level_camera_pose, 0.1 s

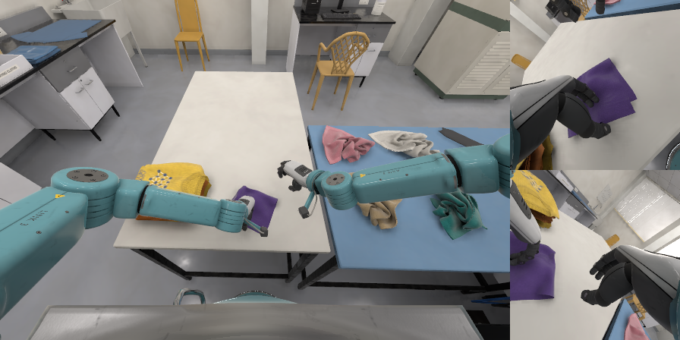R 108 525 365, -11 95 30, -51 -31 80, 36, tips 15 21 124, 21 72 125, 4 72 125. L -27 627 273, -2 99 -10, -20 -10 -98, 50, tips 15 -14 124, 21 -79 125, 4 -79 125. Base. Head 0 52. Camera 1447, 0 79 62, 100 0 0
R527631341489595530449469580036t500500500i500500500m500500500 L493657318498599490480490402050t500500500i500500500m500500500 B500500500 E500500

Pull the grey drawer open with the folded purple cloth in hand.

L496657316498599490486490402049i500499500
